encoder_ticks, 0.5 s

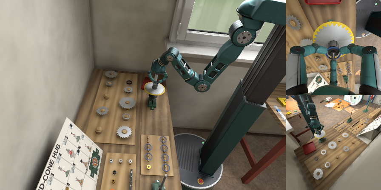R joints -6 9 123 -17 -97 -153, 445 18 187, 0 9 -100, -89 46 4, 36, tips 0 -27 136, 23 13 136, -23 13 136. Torso joints 728. Base. Camera 321 980 914, 15 -74 -66, -95 -29 11
1983,2149,3451,1859,939,312,36,0,-27,136,23,13,136,-23,13,136,728,0,0,2048

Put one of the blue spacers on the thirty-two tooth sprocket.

2008,2138,3438,1896,965,316,21,0,-20,132,13,7,130,-13,7,130,728,0,0,2048
